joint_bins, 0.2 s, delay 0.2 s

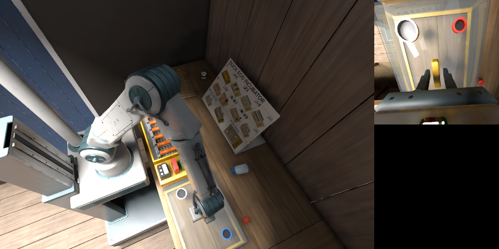R joints 22 35 -34 120 34 35 9, 333 -329 96, 0 0 -100, 100 1 0, 32. Torso joints 545. Base. Camera 234 -402 881, 21 51 -83, 92 -38 0

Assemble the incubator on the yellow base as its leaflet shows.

128 128 128 128 128 128 128 19 128 128 128 128
